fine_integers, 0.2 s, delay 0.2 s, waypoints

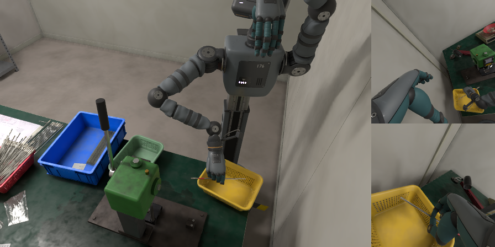R 417 -106 109, 9 14 -99, 100 1 9, 0, tips 18 38 106, 19 51 108, 6 45 63, -10 43 56, -22 42 51. L 319 -57 672, 0 0 -100, -100 0 0, 96, tips 15 12 123, 21 -106 124, 4 -106 125, -13 -107 122, -28 -104 102. Camera 1028 -218 1007, -72 -5 -69, -7 100 0
41689,-10610,10942,-21693,-22026,-2520,0,1776,3756,10601,1913,5127,10804,649,4540,6257,-1000,4275,5599,-2193,4217,5081,31933,-5653,67156,22200,-22221,-50,9600,1502,1197,12309,2110,-10565,12424,400,-10618,12530,-1255,-10690,12154,-2815,-10436,10223

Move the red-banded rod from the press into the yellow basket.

39680,-4535,9542,-20229,-22194,-1815,34,1844,4052,10426,1963,4734,10556,648,4549,6261,-1010,4296,5573,-2118,4092,5203,31968,-5696,67160,22194,-22222,-35,9600,1502,1197,12309,2110,-10565,12424,400,-10618,12530,-1255,-10690,12154,-2815,-10436,10223
